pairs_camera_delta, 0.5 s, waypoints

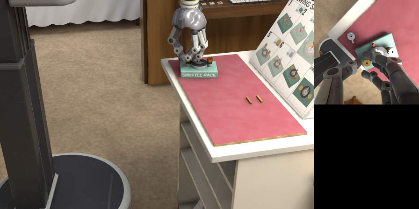R 109 -176 1543, 1 86 51, 87 25 -43, 30, tips 0 -26 175, 30 -4 167, 0 27 178, -30 -4 167. Base. Camera 717, -1 -86 -51

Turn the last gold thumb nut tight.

position x=-2 y=-2 z=-2 rotation rx=-0.2 ry=-26.5 rz=-15.8 grip=-2 thumb thumb_x=+0 thumb_y=+1 thumb_z=+0 index index_x=+0 index_y=+0 index_z=+1 middle middle_x=+0 middle_y=-1 middle_z=+0 ring ring_x=+0 ring_y=+1 ring_z=+0 | base forward=+0 left=+0 turn_left=+0.0
